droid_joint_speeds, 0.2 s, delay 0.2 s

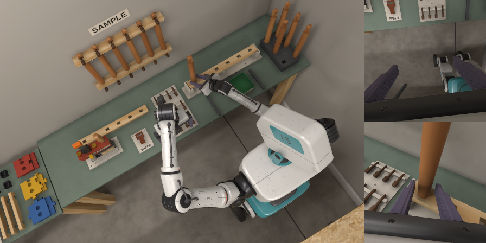R joints 41 -9 -26 71 0 -57 13, 713 24 135, 78 26 -57, 31 -95 -1, 46. L joints -15 139 43 86 138 -107 30, 381 303 485, 0 0 -100, 0 -100 0, 128. Torso joints 388. Base. Camera 13 348 1631, 33 -8 -94, -53 -84 -12

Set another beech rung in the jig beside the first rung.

[-0.40, 0.39, 0.16, 0.74, 0.18, -0.23, -0.11, 0.51, 0.00, 0.00, 0.00, 0.00, 0.00, 0.00, 0.00, 0.00, 0.000, 0.000, 0.000, 0.00]
